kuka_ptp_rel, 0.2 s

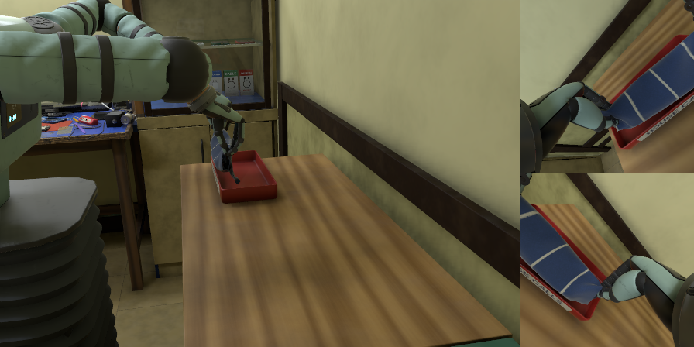R joints 97 8 -79 85 83 -107 131, 463 157 910, 0 0 -100, 100 4 0, 0, tips 12 32 105, 14 43 105, 2 38 105. L joints 83 100 -92 129 64 -54 86, 457 344 910, 0 0 -100, -100 -4 0, 0, tips 12 -29 105, 22 -39 105, 4 -41 105. Torso joints 217. Base. Camera 389 -828 1191, 13 94 -32, 99 -15 -3

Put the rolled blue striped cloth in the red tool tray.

R: PTP_REL {A1 -1.40, A2 -0.53, A3 -0.93, A4 -0.86, A5 -2.03, A6 1.39, A7 -0.56}
R: GRIP(0.1)
L: PTP_REL {A1 -1.93, A2 -1.45, A3 -0.34, A4 -0.89, A5 -3.31, A6 0.99, A7 1.80}
